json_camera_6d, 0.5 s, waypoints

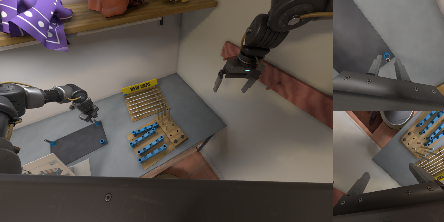R 265 -92 472, 0 57 82, -100 -2 1, 110. L -520 57 807, -26 48 84, 33 -77 54, 37. Base. Head 1 54. Camera 776, 0 -57 -82
{"right": {"position": [0.265, -0.092, 0.472], "rotation": [-0.022, 0.824, -0.567, -1.000, -0.018, 0.014], "gripper": 0.110}, "left": {"position": [-0.520, 0.057, 0.807], "rotation": [-0.910, -0.413, -0.042, 0.326, -0.774, 0.543], "gripper": 0.037}, "base": [0.000, 0.000, 0.000], "head": [0.025, 0.950]}

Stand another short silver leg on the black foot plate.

{"right": {"position": [0.266, -0.092, 0.472], "rotation": [-0.023, 0.824, -0.566, -1.000, -0.018, 0.013], "gripper": 0.110}, "left": {"position": [-0.343, 0.041, 0.750], "rotation": [-0.712, -0.700, 0.059, 0.650, -0.624, 0.434], "gripper": 0.037}, "base": [0.000, 0.000, 0.000], "head": [0.025, 0.950]}
